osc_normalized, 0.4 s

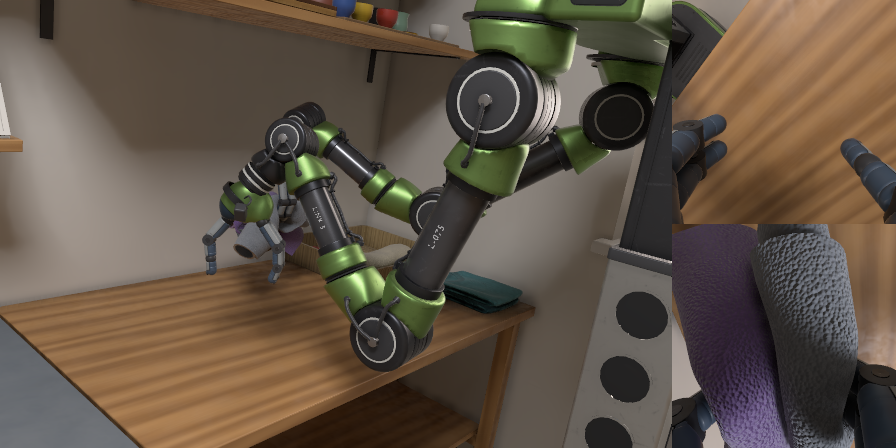R 705 22 207, 0 0 -100, -99 10 0, 27, tips 0 -26 145, 12 18 146, -12 18 146. L 462 309 193, -7 0 -100, 79 61 -5, 92, tips 0 55 146, 12 -54 147, -12 -54 147. Base. Camera -293 965 533, 63 -74 -23, -73 -67 13

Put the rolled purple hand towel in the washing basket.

[0.000, -0.002, 0.000, 0.000, 0.000, 0.000, 0.80, 0.000, 0.000, 0.000, 0.000, 0.000, 0.000, 0.000, 0.000, 0.000, 0.000, 0.000, 0.000, 0.000, 0.000, 0.000, -0.46, 0.000, 0.000, 0.000, 0.000, 0.000, 0.000, 0.000, 0.000, 0.000, 0.000, -0.074, 0.000]
